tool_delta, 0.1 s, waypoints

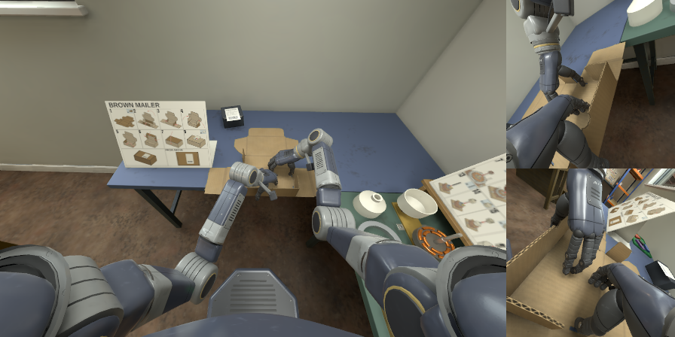R 131 636 465, 0 100 1, -99 -1 15, 66, tips 16 5 124, 21 86 125, 4 87 125, -12 89 122, -28 91 109. L 57 629 365, -2 100 -2, -71 -3 -70, 96, tips 15 8 122, 21 -104 125, 4 -106 126, -13 -107 122, -28 -104 102. Base. Head 0 53. Camera 1433, 0 79 61, 100 0 0

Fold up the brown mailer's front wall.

R503499512498502500501t499501500i500502500m500501500r500500500l500500499 L495499508499501501499t500500501i500499500m500501500r500501500l500500500 B501500500 E501500
